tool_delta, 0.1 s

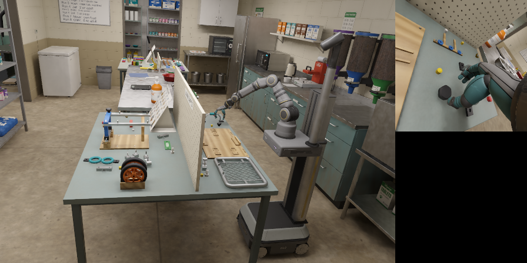R 237 762 2154, 0 100 1, -90 0 44, 49, tips 12 9 104, 18 70 105, 3 70 105. Base. Camera 831, 3 38 92, 100 -8 0

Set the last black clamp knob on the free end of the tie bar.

R502498520500500486501t500500500i500500500m500500500 B500500500
